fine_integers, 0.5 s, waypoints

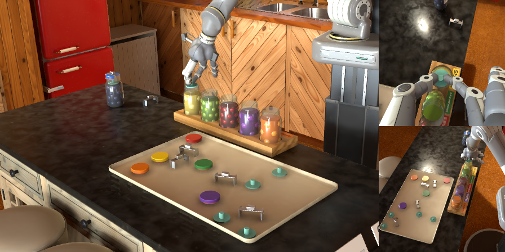R 320 -502 170, -1 -42 -91, -100 2 1, 10, tips 0 -20 176, 30 114 166, 0 13 178, -30 114 166. Base. Camera 1980 683 816, -75 -55 -38, -57 82 -5
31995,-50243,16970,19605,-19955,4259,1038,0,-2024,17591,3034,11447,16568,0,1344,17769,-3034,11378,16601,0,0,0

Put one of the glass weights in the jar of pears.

32019,-50289,16092,19607,-19960,4274,694,0,-1943,17562,3034,11598,16438,0,1223,17733,-3034,11370,16608,9,-1,-1
